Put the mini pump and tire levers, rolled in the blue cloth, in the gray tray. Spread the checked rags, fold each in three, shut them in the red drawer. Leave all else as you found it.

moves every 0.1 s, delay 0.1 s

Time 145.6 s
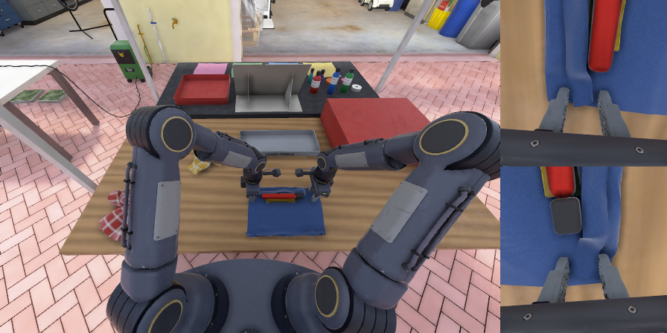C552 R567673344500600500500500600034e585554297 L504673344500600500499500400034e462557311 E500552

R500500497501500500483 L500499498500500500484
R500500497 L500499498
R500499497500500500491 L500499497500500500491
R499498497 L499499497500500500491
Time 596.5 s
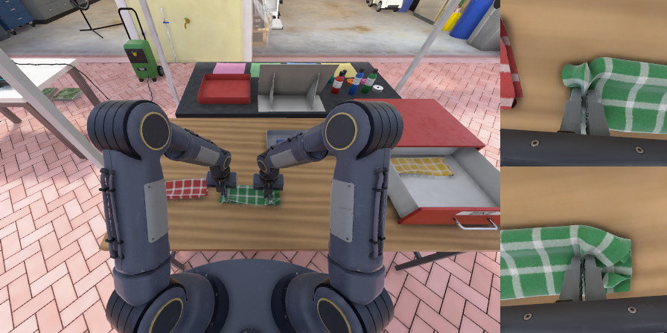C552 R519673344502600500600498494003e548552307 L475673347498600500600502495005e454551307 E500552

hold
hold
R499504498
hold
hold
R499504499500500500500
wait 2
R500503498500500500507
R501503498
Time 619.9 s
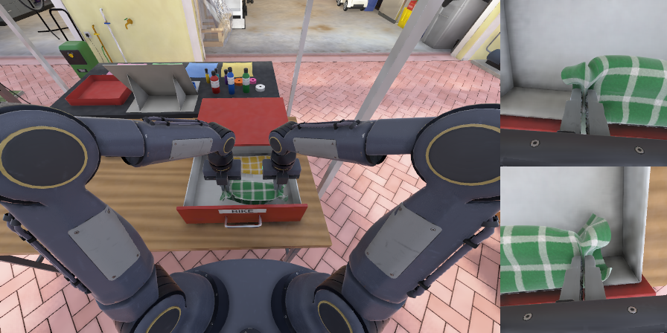C552 R526640334502600500600498501002e563537281 L481641333498600500600502501005e444536282 E500552

R498510504 L498510504
R497508507 L497508506
R496507510 L496507509
R495506511 L495506511
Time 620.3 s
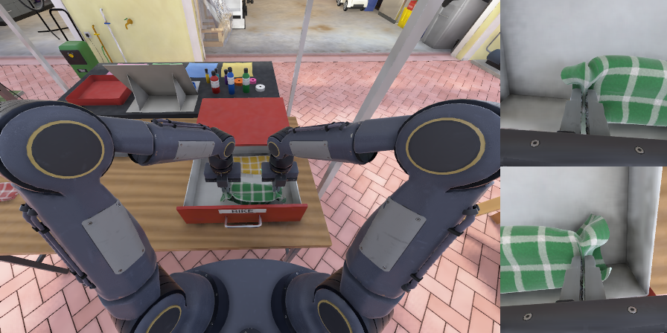C552 R525645336502600500600498501002e560539286 L480645335498600500600502501005e446538285 E500552

R494506512 L495506513
R494506513 L494506513
R494505513 L494506513
R494506512 L494506513501500500500
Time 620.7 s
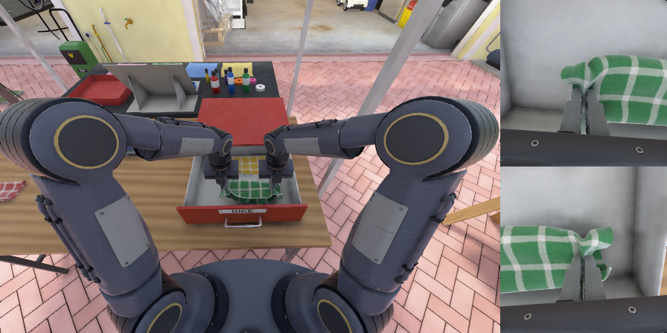C552 R523648341502600500600498501002e558541291 L478648340498600499600502501005e447540289 E500552

R494506511 L495506512
R495507511 L495506511
R495507510 L495507509
R495507510 L494507510
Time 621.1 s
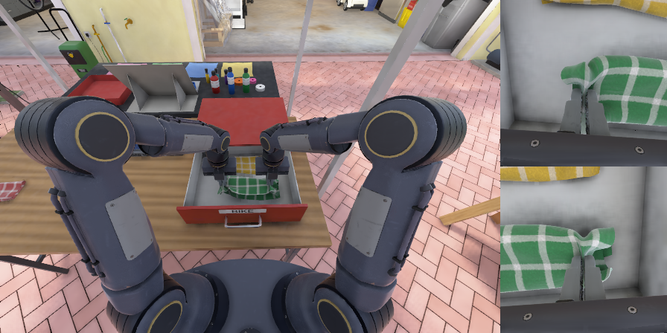C552 R521651346502600500600498501002e555544296 L476651346498600500600502501005e447542293 E500552

R495507510 L494507510
R495507510 L495507510
R495507509 L495507510
R494507509 L495507509
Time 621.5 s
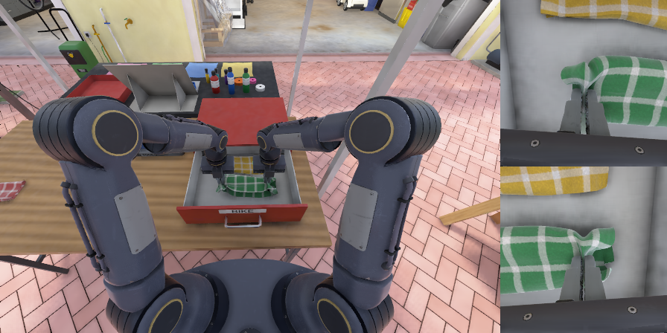C552 R519654351502600500600498501002e552546300 L473654350498600500600502501005e448544297 E500552

R495505507 L496506507
R497504505 L497503505
hold
L500500500
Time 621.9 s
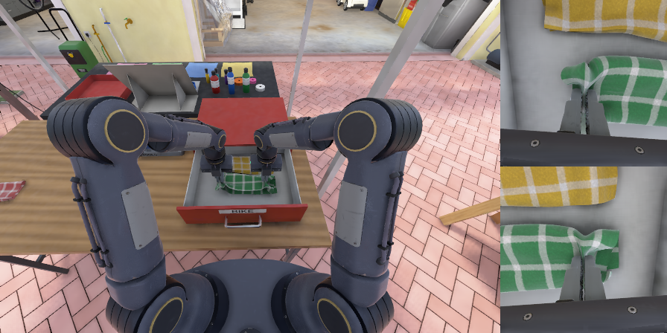C552 R517657354502600500600498501002e550549303 L472657354498600500600502501005e448546300 E500552

hold
hold
hold
R500503501500500501500 L500503500
R500508502 L499508501500500499500
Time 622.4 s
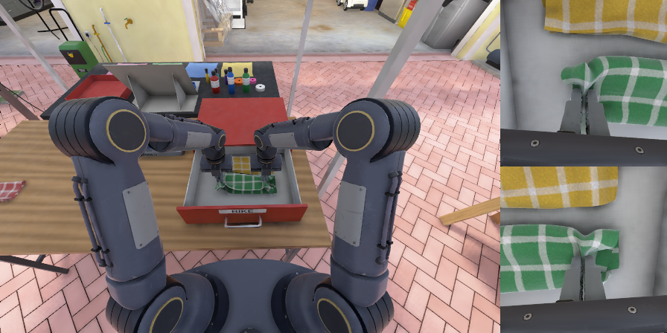C552 R517657354502600500600498501002e550549303 L472657354498600500600502501005e448546300 E500552

R501511502500500502500 L499511502500500498500
R501510502 L499510502500500498500
R500505500 L500505501
hold
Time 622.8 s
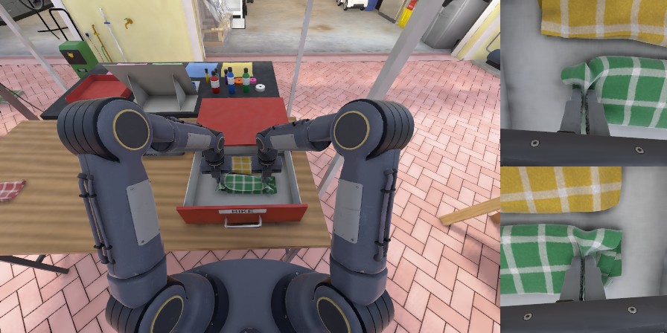C552 R517661355499600500600501501002e550551305 L471661355501600500600499501005e447548303 E500552

R500500499
hold
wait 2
R500500499 L500500499
R500501499 L500501499
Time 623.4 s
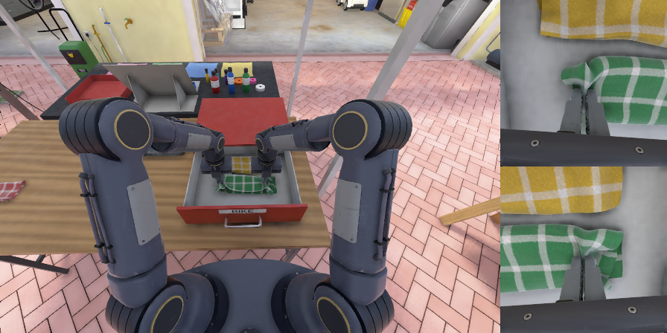C552 R517662355500600500600500501002e550551306 L471661355501600500600499501005e448548303 E500552

R499502499 L500503499
R499503499 L501504500
R499504499 L501504500
R499504499 L501503499
